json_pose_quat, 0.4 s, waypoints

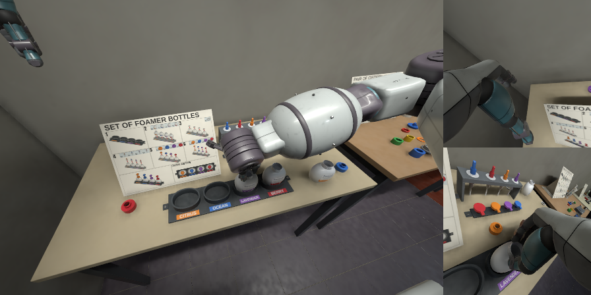R 526 -206 113, 1 0 -100, 59 -81 0, 35, tips 22 28 153, 34 83 155, 8 83 154. L 700 300 502, -2 0 -100, -85 -52 1, 119, tips 21 14 152, 30 -130 154, 6 -130 154. Base. Head -14 44. Camera 216 -21 576, 70 -18 -69, -25 -97 0
{"right": {"position": [0.526, -0.206, 0.113], "rotation": [0.001, 0.951, 0.308, 0.003], "gripper": 0.035, "thumb": [0.022, 0.028, 0.153], "index": [0.034, 0.083, 0.155], "middle": [0.008, 0.083, 0.154]}, "left": {"position": [0.700, 0.300, 0.502], "rotation": [0.004, 0.872, -0.490, -0.007], "gripper": 0.119, "thumb": [0.021, 0.014, 0.152], "index": [0.030, -0.130, 0.154], "middle": [0.006, -0.130, 0.154]}, "base": [0.000, 0.000, 0.000], "head": [-0.251, 0.761]}

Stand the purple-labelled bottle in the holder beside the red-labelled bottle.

{"right": {"position": [0.528, -0.209, 0.129], "rotation": [0.001, 0.950, 0.312, 0.003], "gripper": 0.052, "thumb": [0.022, 0.019, 0.153], "index": [0.034, 0.095, 0.155], "middle": [0.008, 0.093, 0.154]}}
